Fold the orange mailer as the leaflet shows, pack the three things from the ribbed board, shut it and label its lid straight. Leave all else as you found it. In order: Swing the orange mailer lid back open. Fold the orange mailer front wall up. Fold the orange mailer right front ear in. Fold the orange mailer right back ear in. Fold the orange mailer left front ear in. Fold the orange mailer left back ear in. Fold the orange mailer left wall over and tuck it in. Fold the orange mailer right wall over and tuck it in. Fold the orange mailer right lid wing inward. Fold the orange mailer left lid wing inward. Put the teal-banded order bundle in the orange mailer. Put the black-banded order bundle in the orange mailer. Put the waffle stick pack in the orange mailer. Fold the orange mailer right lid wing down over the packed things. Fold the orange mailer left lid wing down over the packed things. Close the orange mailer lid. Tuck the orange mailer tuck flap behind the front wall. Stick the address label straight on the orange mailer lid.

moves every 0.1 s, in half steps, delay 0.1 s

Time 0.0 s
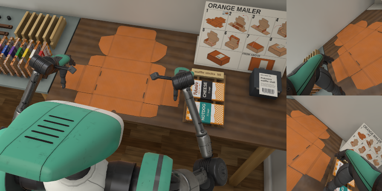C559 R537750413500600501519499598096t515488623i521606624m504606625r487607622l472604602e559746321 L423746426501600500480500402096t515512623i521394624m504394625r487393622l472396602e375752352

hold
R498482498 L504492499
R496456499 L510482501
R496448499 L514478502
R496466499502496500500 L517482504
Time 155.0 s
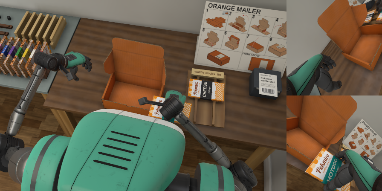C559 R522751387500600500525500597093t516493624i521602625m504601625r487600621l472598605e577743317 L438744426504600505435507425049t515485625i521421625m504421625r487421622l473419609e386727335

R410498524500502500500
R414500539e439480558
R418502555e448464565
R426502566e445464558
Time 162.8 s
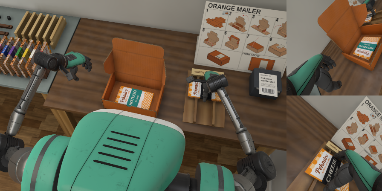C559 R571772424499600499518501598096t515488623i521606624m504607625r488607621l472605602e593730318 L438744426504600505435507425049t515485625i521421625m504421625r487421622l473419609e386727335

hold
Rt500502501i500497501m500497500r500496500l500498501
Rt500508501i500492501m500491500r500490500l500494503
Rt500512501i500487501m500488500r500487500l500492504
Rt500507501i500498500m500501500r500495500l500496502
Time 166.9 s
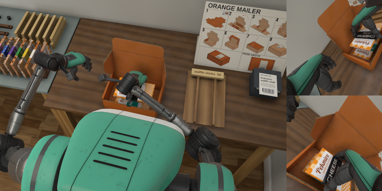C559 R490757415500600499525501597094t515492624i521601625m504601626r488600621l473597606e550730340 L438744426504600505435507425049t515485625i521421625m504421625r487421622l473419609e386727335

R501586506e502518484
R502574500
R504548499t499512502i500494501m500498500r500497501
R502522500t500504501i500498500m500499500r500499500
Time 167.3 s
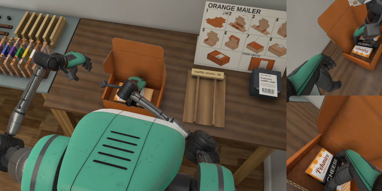C559 R489772416500600500525500597094t515492624i521601625m504601626r488600621l473597606e550733338 L438744426504600505435507425049t515485625i521421625m504421625r487421622l473419609e386727335

Rt500499500i500501500m500501500r500501500
Rt500499500i500501500l500501499
Rt500499499i500502500m500502500r500502500l500502499
Rt500498499m500503500r500503500l500503499
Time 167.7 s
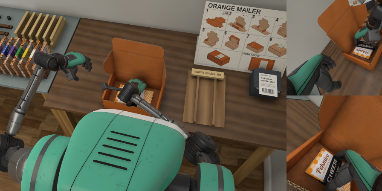C559 R490774416500600500525500597096t515490624i521602625m504602626r488602621l473597606e550734337 L438744426505600505435507425049t515485625i521421625m504421625r487421622l473419609e386727335

Ri500502500m500503500r500503500l500503499
Rt500499500i500502499m500503500r500504500l500505498
hold
hold
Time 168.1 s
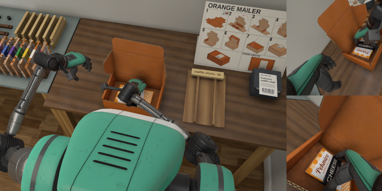C559 R490774416500600500525500597096t515488623i521603625m504605626r487605621l473600604e550734337 L438744426505600505435507425049t515485625i521421625m504421625r487421622l473419609e386727335

Ri500504499
hold
hold
Rl499502499
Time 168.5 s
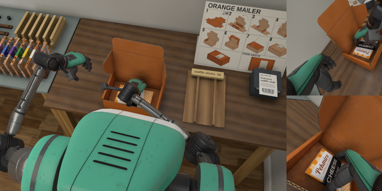C559 R490774416500600500525500597096t515488623i521606624m504606626r487607621l473602604e550734337 L438744426505600505435507425049t515485625i521421625m504421625r487421622l473419609e386727335

Rl499503499
Ri500499500
hold
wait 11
R500470500
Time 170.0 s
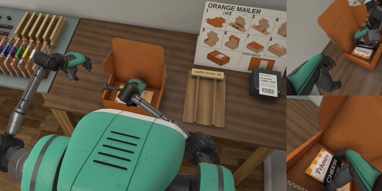C559 R490774416500600500525500597096t515488623i521605624m504606626r487607621l472603603e550734337 L438744426505600505435507425049t515485625i521421625m504421625r487421622l473419609e386727335

R500442500
R500428500
R503430494
R512430466
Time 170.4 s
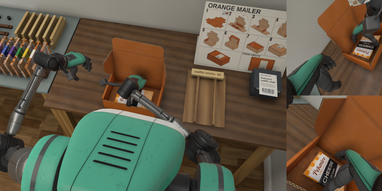C559 R490762416500600500525500597096t515488623i521605624m504606626r487607621l472603603e550731340 L438744426505600505435507425049t515485625i521421625m504421625r487421622l473419609e386727335

R522436437t500507501i500493501m500497499r500497500l500497502e538504495
R534460423t500512501i500487501m500492499r500491500l500493504e550514483
R546484423t500515501i500485501m500488500r500488500l500490505
R557498426t500513500i500487500m500487500r500488500l500490504
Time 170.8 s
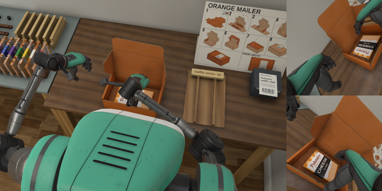C559 R495752404500600501525500597085t515498624i521595625m504600625r488600621l472597606e560734336 L438744426505600505435507425049t515485625i521421625m504421625r487421622l473419609e386727335

R564502431t500512500i500489500m500487500r500488500l500489502
R571502442t500506500i500495500m500488500r500488500
R575502454t500504500m500500501l500496500
R582502467t500508500i500496500m500501500l500499500e575498456
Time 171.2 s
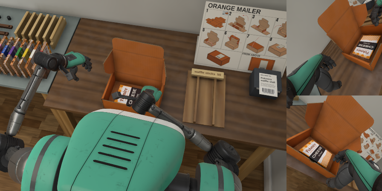C559 R508752391499600501525499597059t515510624i521583625m504584625r488585621l472585609e573738327 L438744426505600505435507425049t515485625i521421625m504421625r487421622l473419609e386727335

R590502480498498500500t500499500i500499500m500499500
R595502490498494500500t500503500i500497500m500495500r500499500
R594504496500494498500t500498500i500501500m500498500
R585504503500494498500m500497500
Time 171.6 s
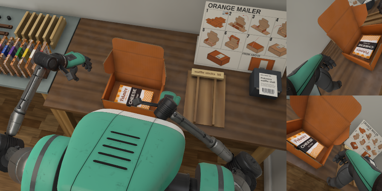C559 R527752387499600500523500597054t515513624i521581625m504583625r488582621l472584609e590735316 L438744426505600505435507425049t515485625i521421625m504421625r487421622l473419609e386727335

R574504509i500501500
R560504514500496500500
R549504520
R544504527500498500500
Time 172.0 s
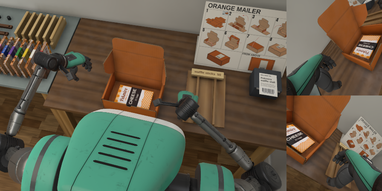C559 R541753389500600500520500598054t515512624i521582625m504581625r488582621l472584609e598731309 L438744426505600505435507425049t515485625i521421625m504421625r487421622l473419609e386727335

R545506533
R545506536
R542504541500498500500
R542504547e508486511
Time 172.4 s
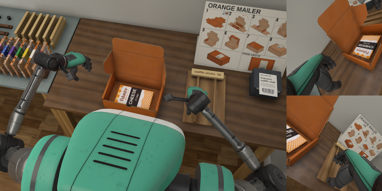C559 R551755395500600500519500598054t515512624i521582625m504581625r488582621l472584609e600729308 L438744426505600505435507425049t515485625i521421625m504421625r487421622l473419609e386727335

R543506553
R542508557
R540506561
R539506568502498500500
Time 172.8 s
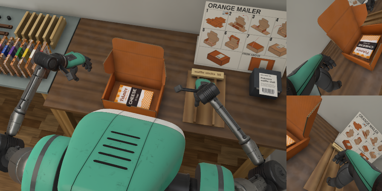C559 R560756407500600499518501598054t515512624i521582625m504581625r488582621l472584609e599727313 L438744426504600505435507425049t515485625i521421625m504421625r487421622l473419609e386727335

R538506572
R536508576
R535508580
R533508584
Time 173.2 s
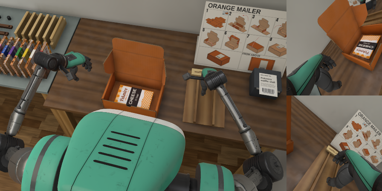C559 R568757422499600499517501599054t515512624i521582625m504581625r488582621l472584609e594726322 L438744426504600505435507425049t515485625i521421625m504421625r487421622l473419609e386727335

R532508591
R531508595
R526508593
R516504560
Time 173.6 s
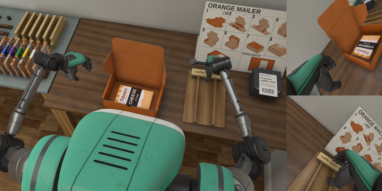C559 R574759441499600499517501599054t515512624i521582625m504581625r488582621l472584609e584720336 L438744426504600505435507425049t515485625i521421625m504421625r487421622l473419609e386727335

hold
hold
R502500498
hold
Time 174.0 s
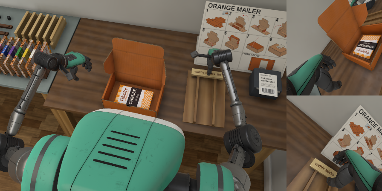C559 R576759446499600500517500599054t515512624i521582625m504581625r488582621l472584609e582718338 L438744426504600505435507425049t515485625i521421625m504421625r487421622l473419609e386727335

R500506500
R496526503
R496550503
R498560500
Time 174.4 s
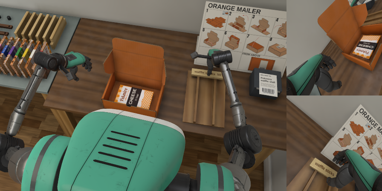C559 R576763447500600500517500599054t515512624i521582625m504581625r488582621l472584609e581720338 L438744426504600505435507425049t515485625i521421625m504421625r487421622l473419609e386727335

R500552500
R498532500
hold
hold
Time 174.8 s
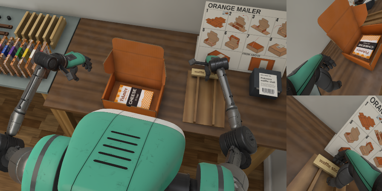C559 R575772447500600500517500599054t515512624i521582625m504581625r488582621l472584609e579722338 L438744426504600505435507425049t515485625i521421625m504421625r487421622l473419609e386727335

Rt500503500i500497500m500497500r500497500l500497500
Rt500508500i500492500m500491500r500492500l500491500
Rt500512500i500488500m500488500r500488500l500487500
Rt500511500i500489500m500493500r500489500l500494500
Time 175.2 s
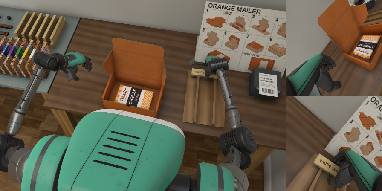C559 R575772447500600500517500599043t515517625i521576625m504575625r488576622l472578609e579722338 L438744426504600505435507425049t515485625i521421625m504421625r487421622l473419609e386727335

Rt500504500i500498500m500499500r500494500l500495500
Rt501508498i500497499m500498499r500498500l500496500
Rt501514496i500495498m500497498
Ri500494499r500498499
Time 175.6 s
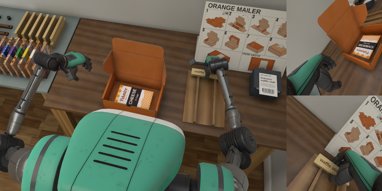C559 R575772447500600500517500599032t516523624i521571625m504571625r487570622l472570609e579722338 L438744426504600505435507425049t515485625i521421625m504421625r487421622l473419609e386727335

R500496500t500513497i500492498m500495499l500498500
R500482500
R500462500i500491498e514484500
R502436500t499512497i500492499
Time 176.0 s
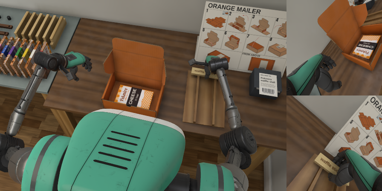C559 R575770447500600500517500599031t516524624i521570625m504570625r487570621l472568609e580721338 L438744426504600505435507425049t515485625i521421625m504421625r487421622l473419609e386727335

R500424500
R500446500
hold
R500498500
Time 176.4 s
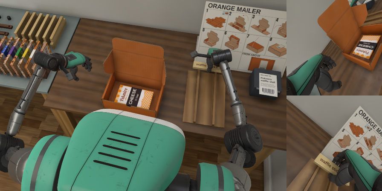C559 R576758447500600500517500599031t515524624i521570625m504570625r487569621l472567609e582717338 L438744426505600505435507425049t515485625i521421625m504421625r487421622l473419609e386727335

hold
R497498492
R486492457
R475488419
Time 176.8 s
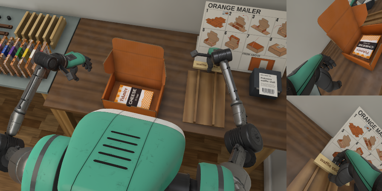C559 R575758446500600500517500599031t515524624i521570625m504570625r487570621l472567609e585719336 L438744426505600505435507425049t515485625i521421625m504421625r487421622l473419609e386727335

R467486399
R461486398
R455488405
R454488413498502500500
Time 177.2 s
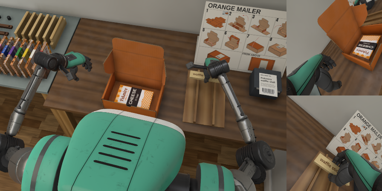C559 R568755426500600501517499598031t515524624i521570625m504570625r487569621l472567609e594726321 L438744426505600505435507425049t515485625i521421625m504421625r487421622l473419609e386727335

R453488419e523506463
R452490424
R450492428498502500500
R447492434
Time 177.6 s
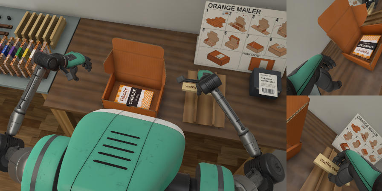C559 R558753410500600501518499598031t515524624i521570625m504570625r487569621l472567609e598727314 L438744426505600505435507425049t515485625i521421625m504421625r487421622l473419609e386727335

R448492442498502500500
R447494448498502500500
R443496451498502500500
R439496453498504500500
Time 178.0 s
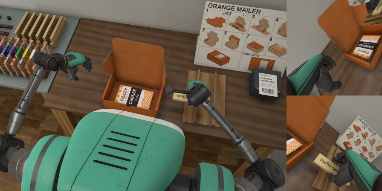C559 R547752398500600501520499598031t515524624i521570625m504570625r487569621l472567609e597730313 L438744426505600505435507425049t515485625i521421625m504421625r487421622l473419609e386727335

R432494458498504500500
R423496464498504500500
R415496471500504500500e452516536
R415496479500504500500
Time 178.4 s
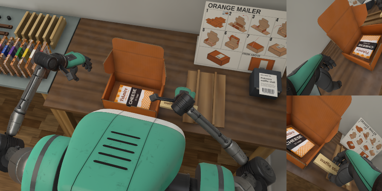C559 R532751390500600500523500597031t515524624i521570625m504570625r487569621l472567609e589734318 L438744426504600505435507425049t515485625i521421625m504421625r487421622l473419609e386727335

R416496491t498513497
R419498500498502500500
R420500519
R420502537
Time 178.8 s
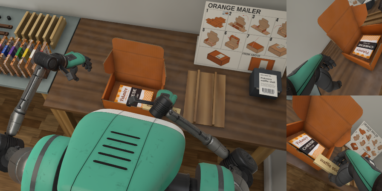C559 R515751389500600500525500597031t514524624i521570625m504570625r487570621l472567609e575736327 L438744426504600505435507425049t515485625i521421625m504421625r487421622l473419609e386727335

R420502555
R424502566e430478549
R434502569
R446504566502500502500
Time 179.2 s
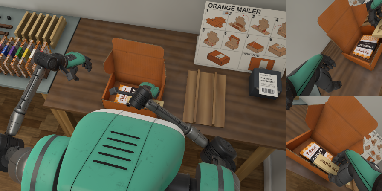C559 R498752400500600499525501597031t514524624i521570625m504570625r487570621l472567609e560733337 L438744426504600505435507425049t515485625i521421625m504421625r487421622l473419609e386727335

R461512559t500513497
R473522556
R484534546
R490544534
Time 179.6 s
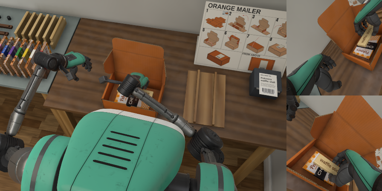C559 R491755413500600499525501597031t514524624i521570625m504570625r487570621l472567609e551730341 L438744426504600505435507425049t515485625i521421625m504421625r487421622l473419609e386727335

R496556519
R501562506
R502554500
R502538498t501509498i500495498m500497499r501498500
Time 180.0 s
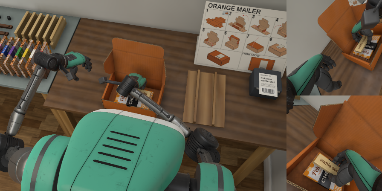C559 R490766416500600499525501597031t514524624i521570625m504570625r487570621l472567609e550732339 L438744426504600505435507425049t515485625i521421625m504421625r487421622l473419609e386727335

R500518500t500503500i500498500m500499500r500499500
R500506500t500499500i500501500m500501500r500501500l500501500
Ri500501500m500502500r500502500l500502500
Rt500499500i500502500m500502500r500503500l500503500
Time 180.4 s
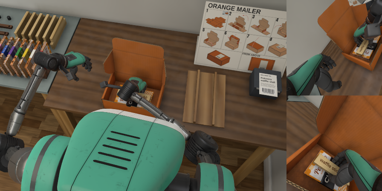C559 R490770416500600500525500597034t515522624i521571625m504571625r487571622l472568609e550733338 L438744426505600505435507425049t515485625i521421625m504421625r487421622l473419609e386727335

Rt500498500i500503500m500503500r500503500l500503500
Rt500495500i500506500m500505500r500506500l500507500
Rt500494500i500506500m500506500r500506500l500510500
Rl501509500
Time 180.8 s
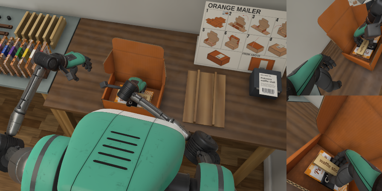C559 R490770416500600500525500597042t514518624i521576625m504575625r488576622l472574609e550733338 L438744426505600505435507425049t515485625i521421625m504421625r487421622l473419609e386727335

hold
Rr500501500
hold
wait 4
R502456502e506484513
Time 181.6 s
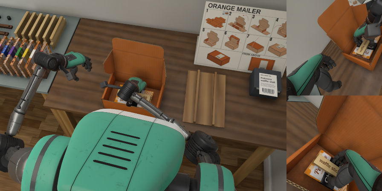C559 R490770416500600500525500597048t514515624i521578625m504579625r487579622l473581609e550733338 L438744426505600505435507425049t515485625i521421625m504421625r487421622l473419609e386727335

R504416499e507472521
R511406472e520482512
R522426437e534504496
R538458420e550520479
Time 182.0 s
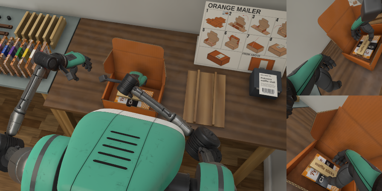C559 R491755413500600500525500597048t514515624i521578625m504579625r487579622l473581609e555731340 L438744426505600505435507425049t515485625i521421625m504421625r487421622l473419609e386727335

R550484423e558524468
R561500426e565524459
R567502429e569522455
R569502441e567516457
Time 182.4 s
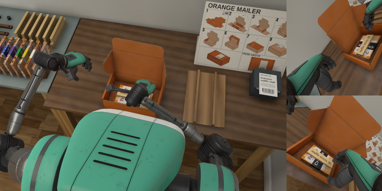C559 R502752397499600501525500597048t514515624i521578625m504579625r487579622l473581609e568736332 L438744426505600505435507425049t515485625i521421625m504421625r487421622l473419609e386727335

R567500455e561508460
R563498474498498502500e558502462 L500498500498498498500
R559494486501496506500 L500496500495498495500
R558488498502490512500 L500496502491496491500
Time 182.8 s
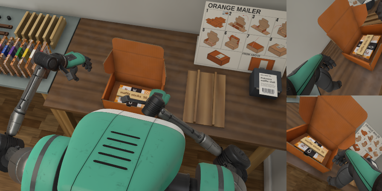C559 R515751389498600501524500597048t514515624i521578625m504579625r487579622l473581609e580736323 L438744426505600504435507424049t515485625i521421625m504421625r487421622l473419609e387727335

R559484504502486518500 L500494502486494488500
R562480510503482524500 L500492502482492484500
R560478514504482528500 L501492504481492480500
R557476521504480530500 L501492504479490479500
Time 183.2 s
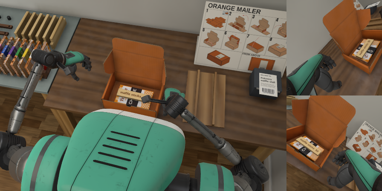C559 R527748390484599502514500599048t514515624i521578625m504579625r487579622l473581609e593734312 L438743426515599494439505421049t515485625i521421625m504421625r487421622l473419609e388727338

R554476525502480532500 L501492504477490477500
R548476528500482534500 L501492504477492475500
R542476531500484534500 L503492504479494475500
R534480532500488532500 L502494502481496474500
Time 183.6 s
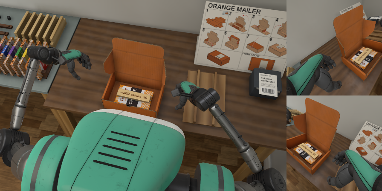C559 R537743395462592499500500600048t514515624i521578625m504579625r487579622l473581609e601731304 L439741426533592480444501417049t515485625i521421625m504421625r487421622l473419609e391728341

R527484535498492531500 L503492504483498476500
R517488538498496531500 L508494511483500476500
R510490545498500533500 L513494521481500474500
R505494552496500533500 L523496533480500472500
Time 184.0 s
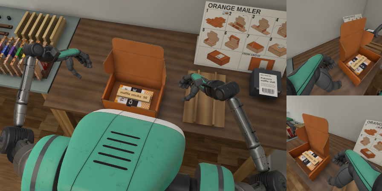C559 R541739402442582496494500600048t514515624i521578625m504579625r487579622l473581609e599732306 L441739428548582468445500416049t515485625i521421625m504421625r487421622l473419609e396728346

R502494560496500535500 L528496545480502472500
R496496563496498535500 L535496552480502472500
R490498564496498533500 L539496555480502472500
R486496560498500529500 L543496553483502476500
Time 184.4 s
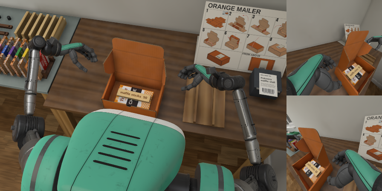C559 R540737414424564493492501600048t514515624i521578625m504579625r487579622l473581609e591734315 L448737437563565456444499417049t515485625i521421625m504421625r487421622l473419609e407724358

R481496553497500525500 L544498545485500480500
R477498539498500518500 L542500531490500485500
R471498528500500512500 L541498517493500491500
R461498513499500506500 L538498497
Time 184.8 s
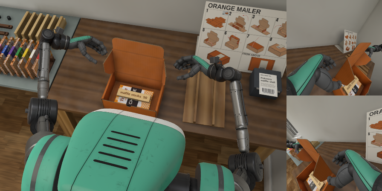C559 R536736425414551491491502600048t514515624i521578625m504579625r487579622l473581609e584734323 L457736445570551450442498418049t515485625i521421625m504421625r487421622l473419609e417716367

R454498500 L540500481500498498500
R449498493 L541500472
R446498491 L541498472
R453498498 L536498479
